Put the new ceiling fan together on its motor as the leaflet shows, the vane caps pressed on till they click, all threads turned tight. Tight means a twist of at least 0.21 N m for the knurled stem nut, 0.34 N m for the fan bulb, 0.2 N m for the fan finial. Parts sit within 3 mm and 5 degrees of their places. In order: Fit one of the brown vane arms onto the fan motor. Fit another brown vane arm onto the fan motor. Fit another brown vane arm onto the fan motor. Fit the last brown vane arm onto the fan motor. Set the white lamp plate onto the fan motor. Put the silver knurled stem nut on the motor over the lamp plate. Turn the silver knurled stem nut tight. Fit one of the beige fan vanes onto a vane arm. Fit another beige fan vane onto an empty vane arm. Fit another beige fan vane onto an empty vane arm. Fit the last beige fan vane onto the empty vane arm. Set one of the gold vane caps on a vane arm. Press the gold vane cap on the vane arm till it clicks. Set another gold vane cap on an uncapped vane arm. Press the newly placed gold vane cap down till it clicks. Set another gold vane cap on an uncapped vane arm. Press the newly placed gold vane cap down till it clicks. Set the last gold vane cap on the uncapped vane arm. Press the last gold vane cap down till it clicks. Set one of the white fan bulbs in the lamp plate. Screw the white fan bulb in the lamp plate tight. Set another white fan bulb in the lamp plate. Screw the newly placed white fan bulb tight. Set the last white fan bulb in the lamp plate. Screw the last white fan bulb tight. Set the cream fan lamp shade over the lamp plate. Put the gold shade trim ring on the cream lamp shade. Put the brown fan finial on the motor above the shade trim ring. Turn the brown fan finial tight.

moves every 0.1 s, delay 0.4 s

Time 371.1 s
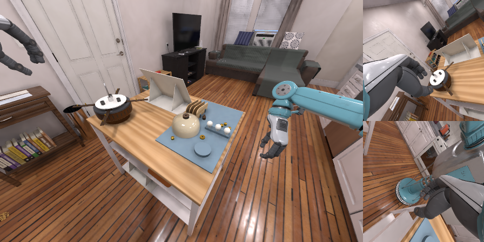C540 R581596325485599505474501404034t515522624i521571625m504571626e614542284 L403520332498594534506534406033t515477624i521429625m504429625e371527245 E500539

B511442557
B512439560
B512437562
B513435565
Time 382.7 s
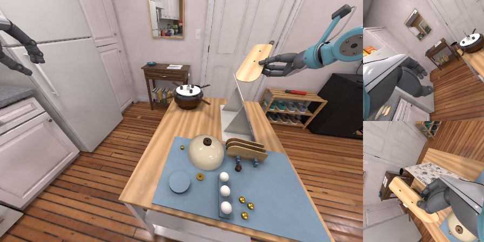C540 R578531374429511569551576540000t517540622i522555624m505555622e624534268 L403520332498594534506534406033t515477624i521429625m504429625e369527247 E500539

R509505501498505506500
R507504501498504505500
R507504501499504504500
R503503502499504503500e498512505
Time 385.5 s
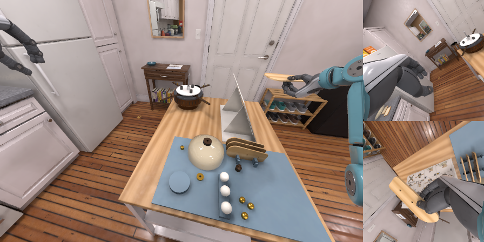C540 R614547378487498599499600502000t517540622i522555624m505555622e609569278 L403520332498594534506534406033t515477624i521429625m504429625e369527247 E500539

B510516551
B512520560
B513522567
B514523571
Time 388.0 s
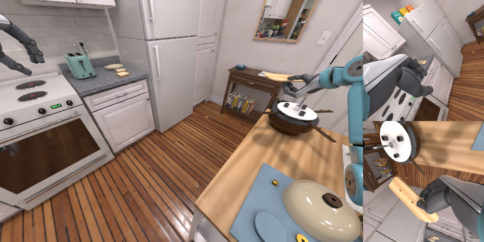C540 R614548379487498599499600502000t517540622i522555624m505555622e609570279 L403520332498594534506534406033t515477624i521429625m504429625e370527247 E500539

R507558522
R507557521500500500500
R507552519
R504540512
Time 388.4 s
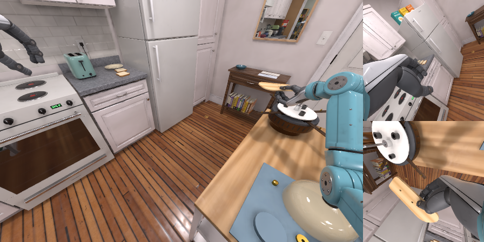C540 R616563385486498599499600502000t517540622i522555624m505555622e602576280 L403520332498594534506534406033t515477624i521429625m504429625e370527247 E500539

R502526505
R501513501
hold
hold
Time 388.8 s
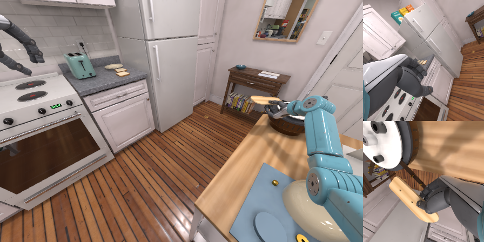C540 R618588394486498599499600502000t517540622i522555624m505555622e596580282 L403520332498594534506534406033t515477624i521429625m504429625e369527247 E500539

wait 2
R500503500499501498500
R499508500498503495500
R499513500498504493500
R499514500498503494500
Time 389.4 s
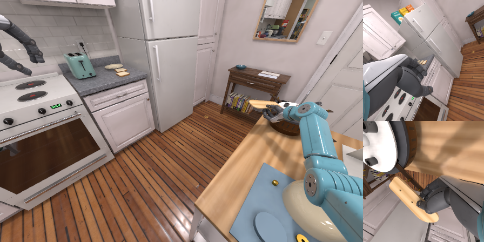C540 R619591394486498599499600502000t517540622i522555624m505555622e595581282 L403520332498594534506534406033t515477624i521429625m504429625e369527247 E500539

R499514500499502496500
R500514500
R500509500
hold
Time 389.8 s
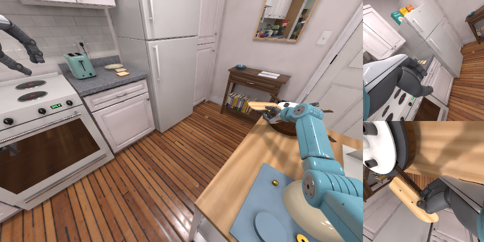C540 R619595394490501599506600499000t517540622i522555624m505555622e594583281 L403520332498594534506534406033t515477624i521429625m504429625e370527247 E500539

hold
hold
hold
R500501500
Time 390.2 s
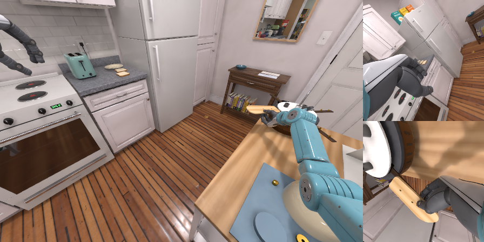C540 R618600394491502600509600499000t517540622i522555624m505555622e593584280 L403520332498594534506534406033t515477624i521429625m504429625e369527247 E500539

R500503501
R500504501
R500504500
R500505500
R500506500
R500506500
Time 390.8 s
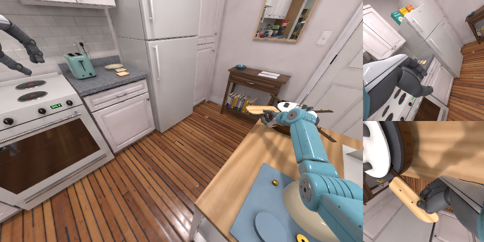C540 R618600394491502600509600499000t517540622i522555624m505555622e593584281 L403520332498594534506534406033t515477624i521429625m504429625e370527247 E500539

R500506500
R500505500
R500505500
R500505500
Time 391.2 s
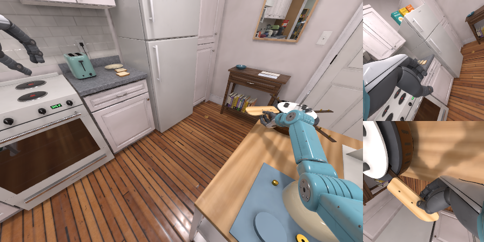C540 R618602394491502600509600499000t517541622i522555624m505555622e593585281 L403520332498594534506534406033t515477624i521429625m504429625e370527247 E500539

hold
hold
hold
hold
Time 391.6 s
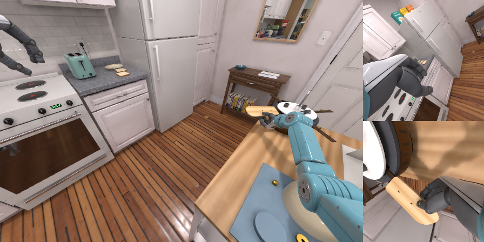C540 R619604394491502600509600499000t517541622i522556624m505555623e593585280 L403520332498594534506534406033t515477624i521429625m504429625e370527247 E500539

hold
hold
hold
R501500500
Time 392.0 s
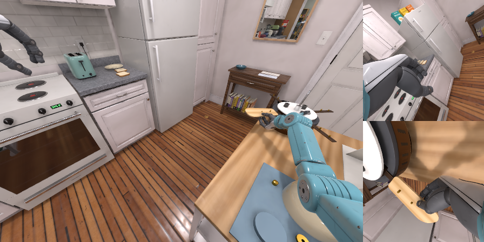C540 R618605394491502600509600499000t517541622i522556624m505555622e592585280 L403520332498594534506534406033t515477624i521429625m504429625e370527247 E500539

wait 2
Rt501512495i499493497m500495497
Rt500504498i500498499m500498499
Rt500499500i500501500m500501500
R500500499t500499500i500501500
R501499490t500499500i500502500m500502500
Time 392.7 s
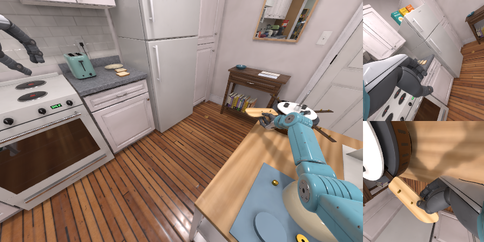C540 R619605394491502600509600499000t517541622i522556624m505555622e593585280 L403520332498594534506534406033t515477624i521429625m504429625e370527247 E500539

R501498480500499499500
R497496475500496494500e511519474
R490494475500491488500
R482493481500485481500t499497501i500501501m500501502
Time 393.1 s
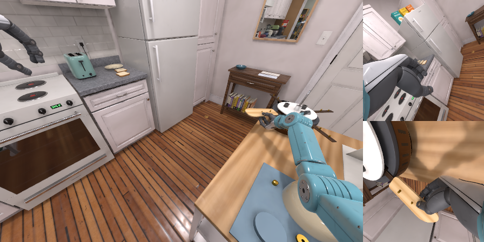C540 R619605393491502600509600499003t517539623i522557624m505556623e593586279 L403520332498594534506534406033t515477624i521429625m504429625e370527247 E500539

R476492487501480475500t499495501i499502501m499503502
R472492491501477472500t498495502i499502501m499503502
R471491491501477471500t499496501i499502500m499503501
R471491491501477471500m500502501
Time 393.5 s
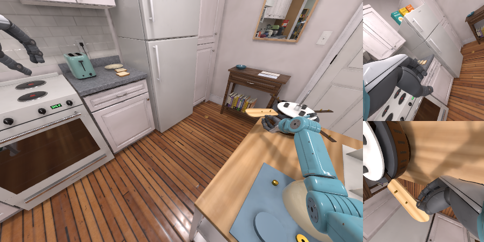C540 R616603383483504598521598500004t517538622i522558624m505557622e598593268 L403520332498594534506534406033t515477624i521429625m504429625e369527247 E500539

R471491491501477471500i500501500
R471491492500477471500
R471490492500477471500e515487498
R471489492501477472500e515485500
